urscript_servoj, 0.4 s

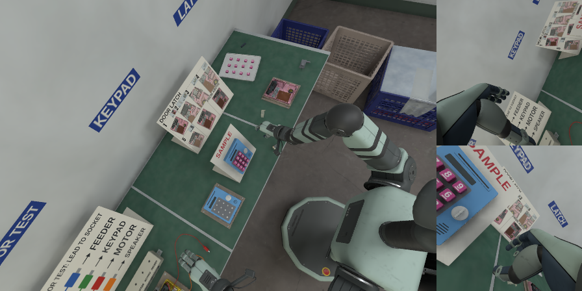R joints 138 -2 -1 121 10 40 15, 557 -240 109, 35 -5 -94, 92 -18 35, 22, tips 13 15 105, 13 64 105, 5 37 62, -9 34 56. L joints 151 76 73 121 71 12 -63, 494 345 362, 49 16 -86, -86 21 -46, 81, tips 13 10 103, 18 -89 104, 3 -89 105, -11 -90 102. Torso joints 658. Base. Camera 363 162 1093, 33 -23 -91, -86 -48 -19
servoj([2.4132, -0.0314, -0.0208, 2.1154, 0.1752, 0.6902, 0.2630]) # right
rq_move(184) # right
set_thumb([0.013, 0.015, 0.105]) # right
set_index([0.013, 0.064, 0.105]) # right
set_middle([0.005, 0.037, 0.062]) # right
set_ring([-0.009, 0.034, 0.056]) # right
servoj([2.6310, 1.3283, 1.2741, 2.1032, 1.2433, 0.2125, -1.0943]) # left
rq_move(0) # left
set_thumb([0.013, 0.010, 0.103]) # left
set_index([0.018, -0.089, 0.104]) # left
set_middle([0.003, -0.089, 0.105]) # left
set_ring([-0.011, -0.090, 0.102]) # left
set_torso([0.658])
set_base([0.000, 0.000, 0.0000])

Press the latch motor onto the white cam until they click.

servoj([2.4061, -0.1766, 0.1496, 2.1299, 0.5492, 0.3629, 0.5027]) # right
rq_move(185) # right
set_thumb([0.012, 0.016, 0.104]) # right
set_middle([0.006, 0.037, 0.062]) # right
servoj([2.6314, 1.3246, 1.2746, 2.1029, 1.2444, 0.2123, -1.0915]) # left
set_base([0.000, 0.000, -0.0003])
